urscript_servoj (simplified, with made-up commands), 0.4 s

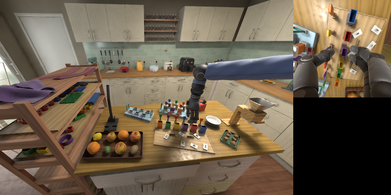R joints 125 53 -128 113 -75 15 -28, 685 -394 132, -2 -1 -100, -99 13 1, 45, tips 0 -34 177, 15 33 178, -15 33 178. Torso joints 700. Base. Head -5 30. Camera 146 -16 641, 86 -8 -50, -9 -100 0
servoj([2.1857, 0.9324, -2.2343, 1.9746, -1.3114, 0.2681, -0.4901])
rq_move(180)
set_thumb([0.000, -0.034, 0.177])
set_index([0.015, 0.033, 0.178])
set_middle([-0.015, 0.033, 0.178])
set_torso([0.700])
set_base([0.000, 0.000, 0.0000])
set_head([-0.0903, 0.5154])

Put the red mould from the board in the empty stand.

servoj([2.1786, 1.0221, -2.2561, 2.0104, -1.3225, 0.2031, -0.4094])
rq_move(181)
set_torso([0.699])
set_head([-0.0878, 0.5155])
